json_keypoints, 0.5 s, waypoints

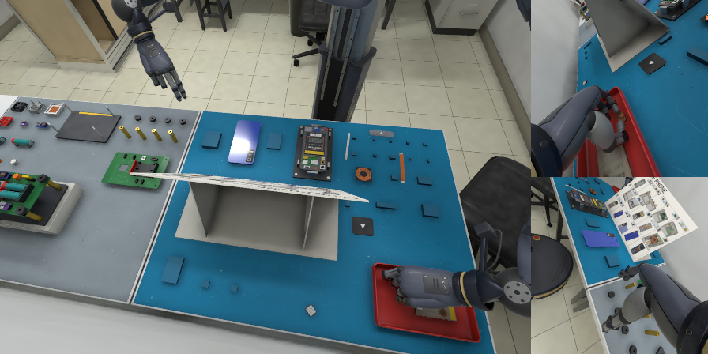R 353 -332 113, 0 1 -100, 29 96 1, 94, tips 15 -8 124, 24 101 126, 6 102 125, -10 40 66, -21 39 60. L 390 484 3, -4 -4 -100, -52 85 -1, 8, tips 18 -31 107, 18 -62 108, 6 -45 63, -10 -43 56, -22 -42 51. Base. Camera 633 324 649, -34 -36 -87, -65 76 -5
{"right": {"points": [352.7, -332.4, 232.9, 335.9, -386.2, 112.5, 369.6, -276.9, 113.3], "thumb": [14.6, -8.1, 124.2], "index": [23.8, 101.0, 125.6], "middle": [6.1, 101.7, 125.5], "ring": [-9.8, 40.5, 66.0], "little": [-21.5, 38.7, 59.7]}, "left": {"points": [395.0, 488.1, 122.4, 382.6, 495.7, 2.5, 397.2, 472.0, 2.7], "thumb": [17.7, -30.8, 106.6], "index": [17.7, -62.3, 108.1], "middle": [6.0, -44.8, 62.5], "ring": [-10.1, -43.1, 55.9], "little": [-21.8, -41.5, 51.3]}, "base": [0.0, 0.0, 0.000]}

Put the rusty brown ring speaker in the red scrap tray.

{"right": {"points": [352.7, -332.3, 232.8, 335.9, -386.2, 112.4, 369.7, -276.8, 113.2], "thumb": [14.6, -8.7, 124.0], "index": [23.8, 101.1, 125.8], "ring": [-9.8, 40.5, 66.2], "little": [-21.3, 38.7, 59.7]}, "left": {"points": [394.8, 487.9, 121.9, 381.5, 496.9, 2.0, 397.6, 470.8, 2.2], "thumb": [17.6, -28.2, 107.1], "index": [17.4, -64.8, 108.2], "middle": [6.0, -44.9, 62.5], "ring": [-10.2, -43.4, 55.6], "little": [-21.1, -40.7, 52.1]}}
